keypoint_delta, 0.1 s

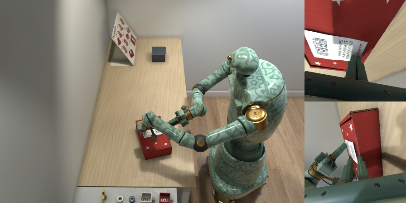R 75 1291 1084, -89 39 -24, 37 92 10, 13. L -69 1298 1057, -20 90 39, -95 -9 -28, 2. Base. Camera 1389, -1 71 71, 100 2 0

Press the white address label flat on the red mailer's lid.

R508518501508527504510516504 L500504500496501498505501501 B500500500
